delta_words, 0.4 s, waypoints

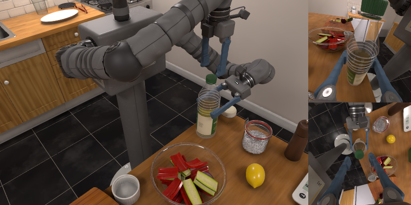R 170 411 685, 0 100 0, 51 0 -86, 61. L 167 586 683, -86 34 -38, -41 0 91, 75. Camera 728, -4 63 78, 100 6 0

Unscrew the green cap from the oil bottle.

R right 2 down 33 close 11 L right 0 tipaway 0 close 2
